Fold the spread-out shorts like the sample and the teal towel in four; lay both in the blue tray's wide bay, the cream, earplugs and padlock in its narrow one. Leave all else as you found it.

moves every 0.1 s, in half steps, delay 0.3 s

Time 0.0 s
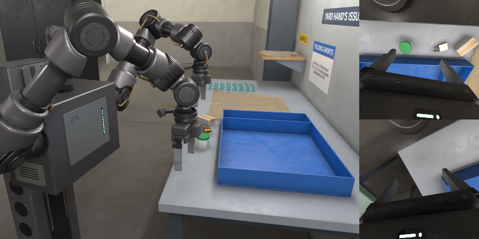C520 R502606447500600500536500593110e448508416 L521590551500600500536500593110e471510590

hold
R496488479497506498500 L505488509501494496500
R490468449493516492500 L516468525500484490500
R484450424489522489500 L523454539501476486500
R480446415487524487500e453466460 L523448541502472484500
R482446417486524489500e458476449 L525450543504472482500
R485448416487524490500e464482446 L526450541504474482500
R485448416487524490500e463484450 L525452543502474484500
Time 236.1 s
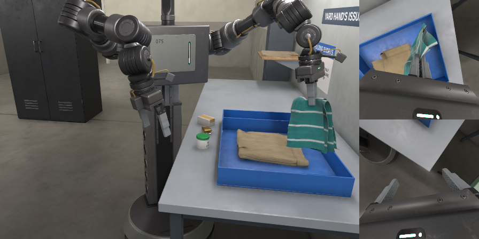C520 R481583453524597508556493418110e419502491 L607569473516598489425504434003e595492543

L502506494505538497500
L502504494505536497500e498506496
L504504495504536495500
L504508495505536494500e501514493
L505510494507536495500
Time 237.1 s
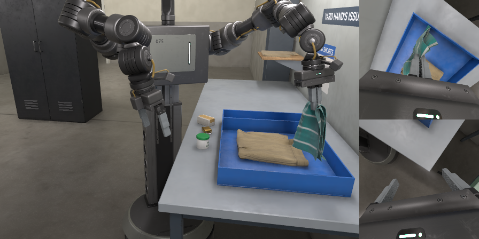C520 R481583453524597508556493418110e419502491 L609573470516598488401515492003e593496540

L504518495502520497500
hold
hold
hold
hold
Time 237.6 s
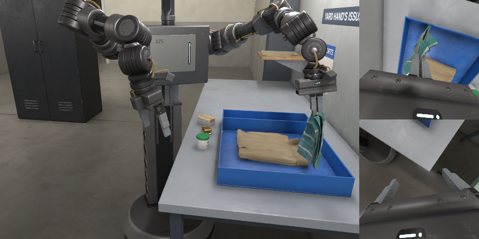C520 R481583453524597508556493418110e419502491 L610580468516598488403517516003e594501538

L500500500
hold
hold
hold
hold
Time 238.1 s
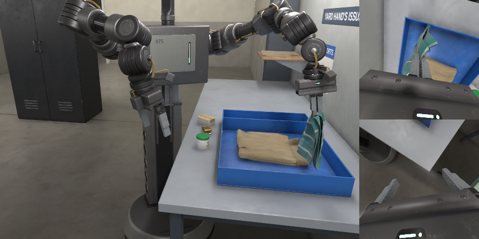C520 R481583453524597508556493418110e419502491 L610579468516598488403517516003e594501538

hold
hold
hold
hold
hold
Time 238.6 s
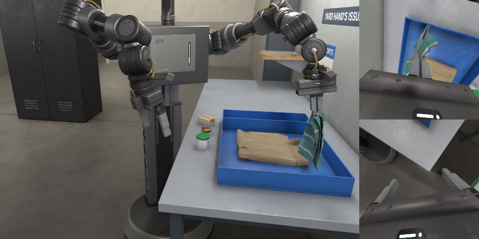C520 R481583453524597508556493418110e419502491 L610579468516598488403517516003e594501538

hold
hold
hold
hold
hold
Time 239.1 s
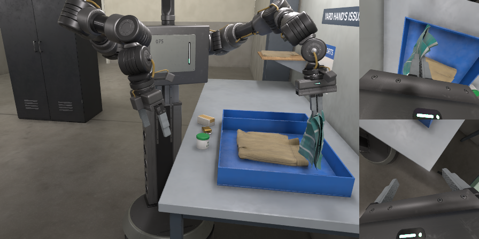C520 R481583453524597508556493418110e419502491 L610579468516598488403517516003e594501538

hold
L499508507
L499516512503502500500
L499522517
L496522518504500498500
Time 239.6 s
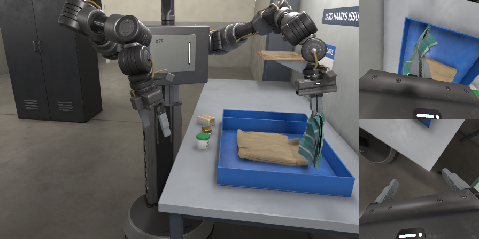C520 R481583453524597508556493418110e419502491 L610580468516598488403517516003e594501538

L495524516504500498500
L490524513
L484522510504500501500
L479522507
L473520505503500500500
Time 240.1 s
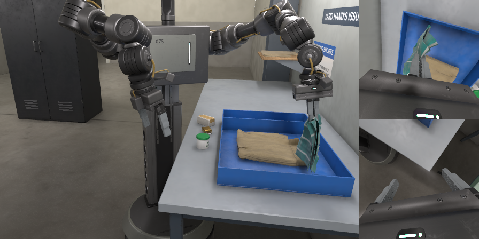C520 R481583453524597508556493418110e419502491 L609585472517598491403518517003e597503539

L468520505504500498500
L461520507
L460520509503500500500
L460522509503502500500
L461522507
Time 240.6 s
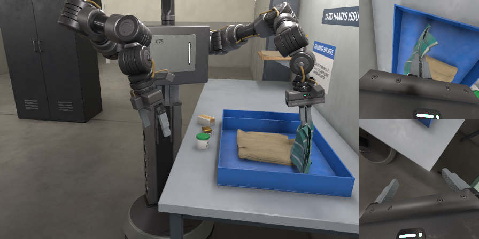C520 R481583453524597508556493418110e419502491 L603591474517598494403518517003e595505537

L459520506501500498500
L458520505502500497500
L455522505502500497500
L458522505501500496500
L459524503
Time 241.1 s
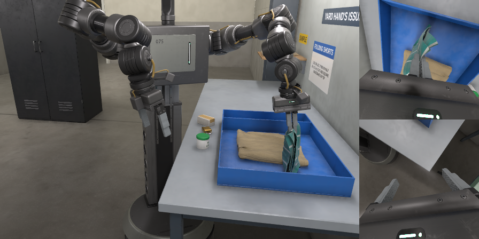C520 R481583453524597508556493418110e419502491 L592596475518598496403518517003e592507535

L462526503498500496500
L465530503499500494500
L465532503
L466532504499500494500
L466534504
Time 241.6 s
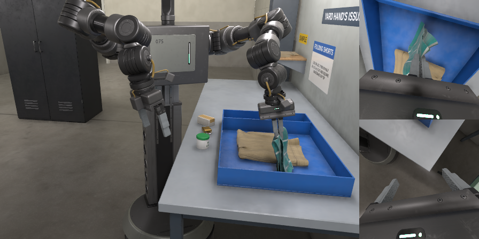C520 R481583453524597508556493418110e419502491 L581603476522598496404522517003e587511531

L469536504499502494500
L470534502499502494500
L472534503498500493500
L472532503498500493500
L475532503498500493500
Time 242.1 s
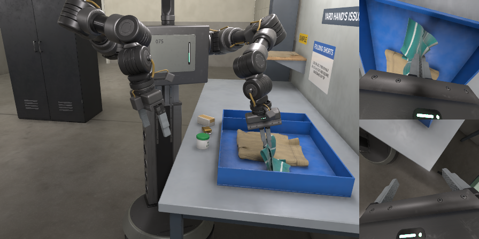C520 R481583453524597508556493418110e419502491 L574611477525597496405526518003e580517528

L475532503499500494500
L478530503499500494500
L478530503499500494500
L479526501
L480524502498500496500
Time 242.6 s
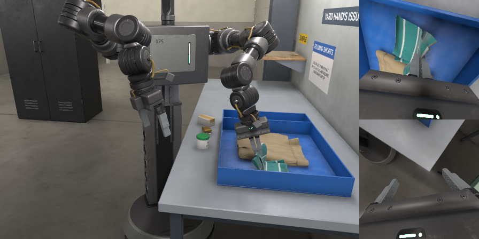C520 R481583453524597508556493418110e419502491 L567619478530595495406531517003e574523525

L482524504498500496500
L482522504
L483520502500502497500
L486516502
L492510501500500497500
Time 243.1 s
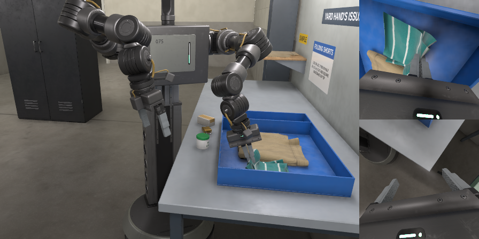C520 R481583453524597508556493418110e419502491 L562626478534594494408535516003e568528524

hold
hold
hold
hold
hold
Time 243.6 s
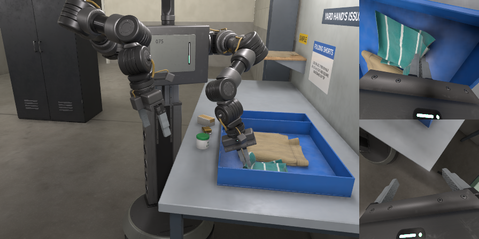C520 R481583453524597508556493418110e419502491 L560629478535593493408536517003e565530523

L503500500
hold
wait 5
L497500500500500503538
L495500503502500504500
L493500502502500504500
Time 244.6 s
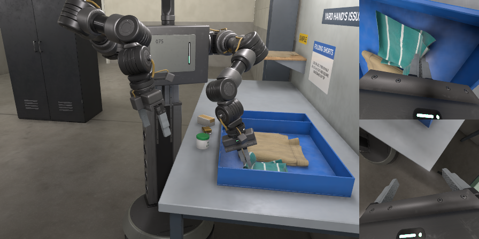C520 R481583453524597508556493418110e419502491 L560629478535593493408536517003e566530523

L493500502501500506500
L493500502
L493500502501500506500
L489500507502500507500
L489500511501500508500
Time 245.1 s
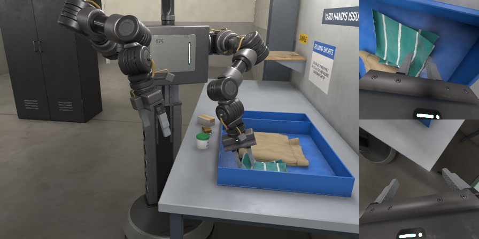C520 R481583453524597508556493418110e419502491 L559629479532595494407532517041e567530523

L486500514501500508500
L486500514501500511500
L486500514501500511500
L488500516503500510500
L486500512503500510500
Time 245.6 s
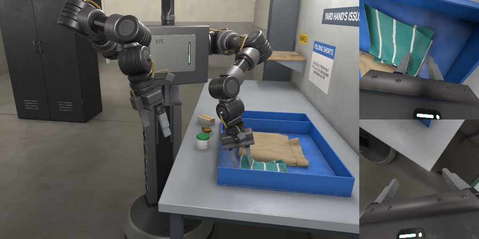C520 R481583453524597508556493418110e419502491 L555629481525597495405525517041e571529524

L484500508501500511500
L482500506503500512500
L484500508503500512500
L484500508503500512500
L485498506501500511500
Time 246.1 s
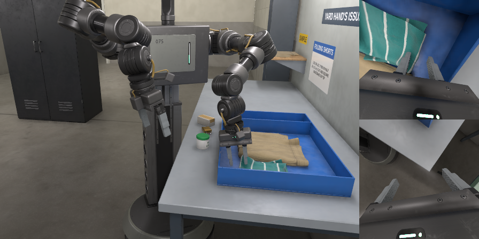C520 R481583453524597508556493418110e419502491 L551629484515599497403515518041e575529525

L489484504e510484503
L496468502e503472502
L499458502
L503456500
L519444495
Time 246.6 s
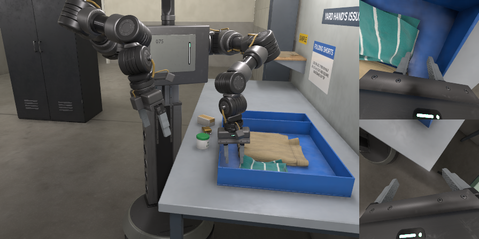C520 R481583453524597508556493418110e419502491 L549626485509600498402509518041e578527526

L537432489
L550426486
L547430486
L530454491
hold
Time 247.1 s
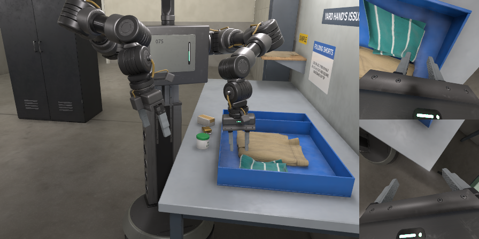C520 R481583453524597508556493418110e419502491 L555612483509600498402509518041e582517529

hold
L500500500
hold
L502508504500500500460
L504522511
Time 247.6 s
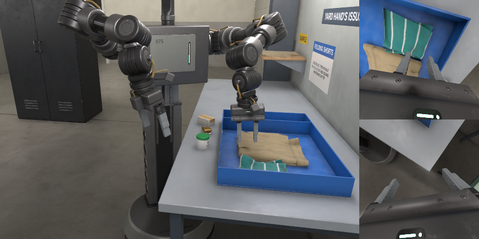C520 R481583453524597508556493418110e419502491 L558606482509600498402509518041e584513530

L506534515
L508538516
L508538516
L508536516
L506536515
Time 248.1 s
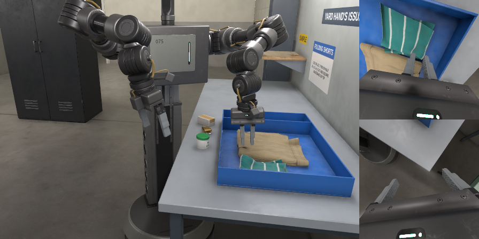C520 R481583453524597508556493418110e419502491 L559611484509600498402509518006e586516530

L505538517
L504538514
L501540511
L499540507
L497542508
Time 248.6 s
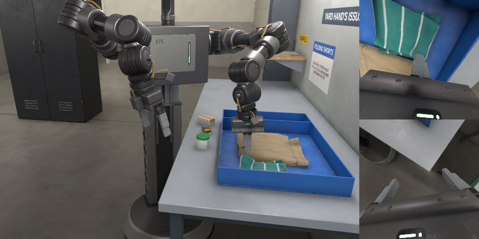C520 R481583453524597508556493418110e419502491 L561621488509600498402509518000e589522531

L495536506
L492526507
L488518506e491504495
L486514504e491506495
L486510504e491504495
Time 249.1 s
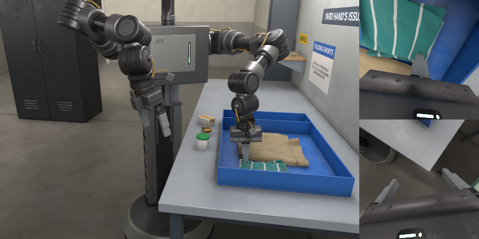C520 R481583453524597508556493418110e419502491 L560630490509600499402509518000e589529530

L490506503
L492502504
L495502503
L496490502
L497474500
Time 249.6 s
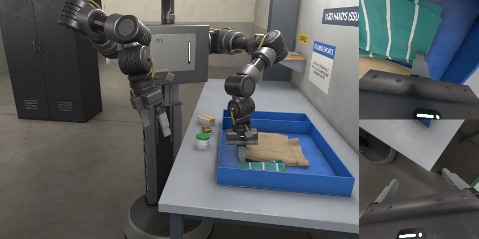C520 R481583453524597508556493418110e419502490 L557632491509600498402509518000e587530529

L497460500
L500454500
L507450501
L517442501
L526436500
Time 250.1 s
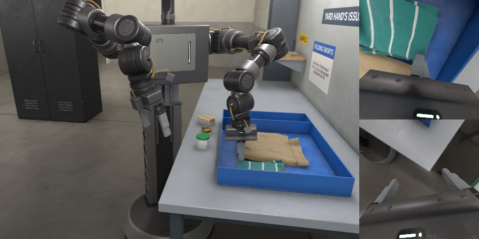C520 R481583453524597508556493418110e419502490 L556626491509600498402509518000e588525529

L528432500
L530434501
L528434500
L521448499
L510472500
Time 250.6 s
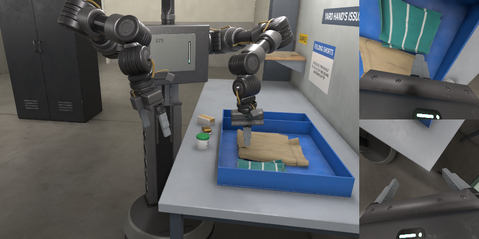C520 R481583453524597508556493418110e419502490 L562610491509600498402509518000e593514533

hold
hold
hold
L508508493
L513516487
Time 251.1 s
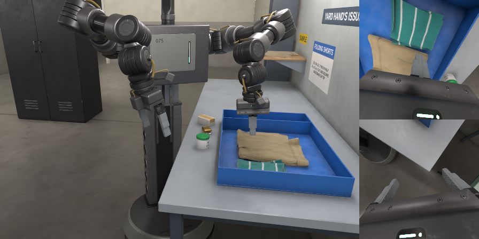C520 R481583453524597508556493418110e419502490 L565603491509600498402509518000e595510536

L518522481
L520526478
L523530475
L525534474
L525536474
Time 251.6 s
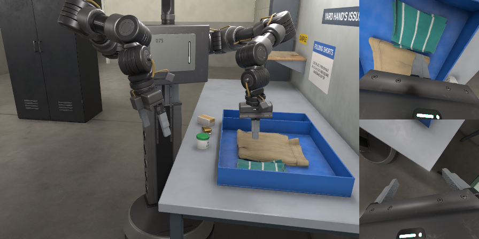C520 R481583453524597508556493418110e419502490 L568607488509600499402509518000e594513534

L527538473
L527538473
L527542473
L525544471
L525548471
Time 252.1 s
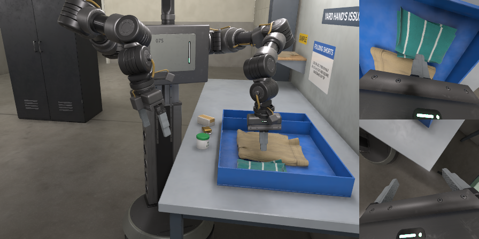C520 R481583453524597508556493418110e419502490 L575616481509600499402509518000e592520532

L525546471
L527542475
L530534478e487544494
L534524483
L537514486
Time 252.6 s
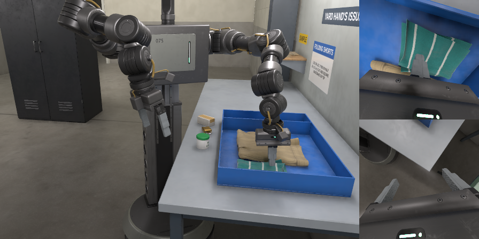C520 R481583453524597508556493418110e419502490 L581628474509600499402509518000e587530529

L538510487
L535510492e497524500
L529508495
L520504498
hold
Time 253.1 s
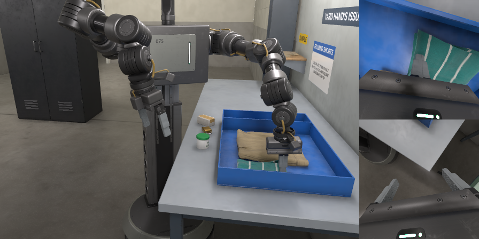C520 R481583453524597508556493418110e419502491 L590632470509600498402509518000e585538528

L502486501
L502472501
L503462502
L505462507
L508466509
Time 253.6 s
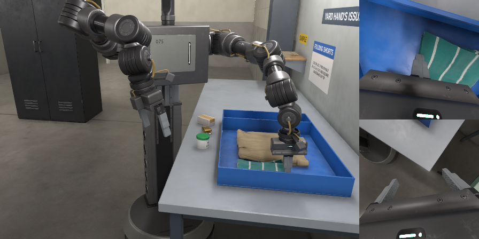C520 R481583453524597508556493418110e419502491 L593630470509600498402509518000e586537529

L510472510
L505484509
hold
hold
hold
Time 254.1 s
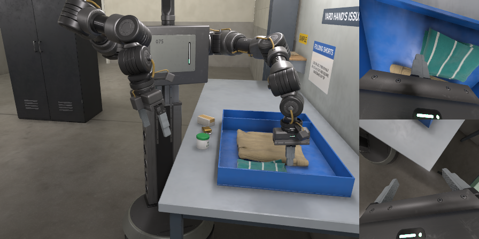C520 R481583453524597508556493418110e419502491 L595623472509600498402509518000e591531531

hold
L508492516
L516482531
L526476548
L527478557
L530482565
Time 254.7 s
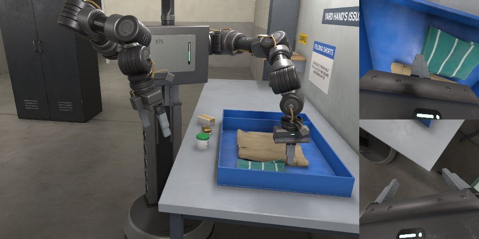C520 R480583453524597508556493418110e419502491 L596621475509600498402509518000e595529533

L532486566
L533492564
L533496562
L531504558
L532510556
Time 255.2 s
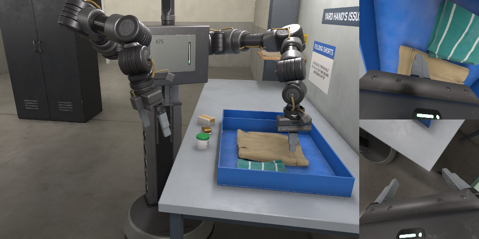C520 R481583453524597508556493418110e419502491 L604617492509600498402509518000e613523545

L535516556
L535520556
L533524554
L530526552
L527528550
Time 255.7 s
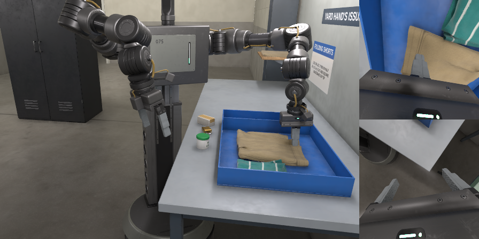C520 R481583453524597508556493418110e419502491 L612620504509600498402509518000e624523557

L522530546
L521532542
L518534542
L515526542
L511516541
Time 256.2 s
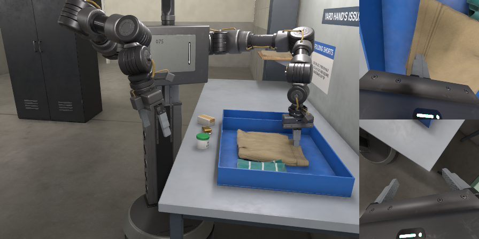C520 R481583453524597508556493418110e419502491 L619627516509600498402509518000e631527567

L508508542e516500531
L506506541e516494531
L506506535e513498526
L505510529e513510526
L504510521e509516520
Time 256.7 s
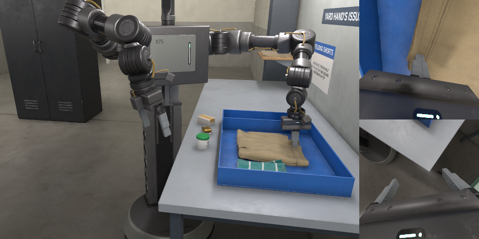C520 R481583453524597508556493418110e419502491 L621631527509600498402509518000e636529575

hold
hold
hold
hold
L502480501
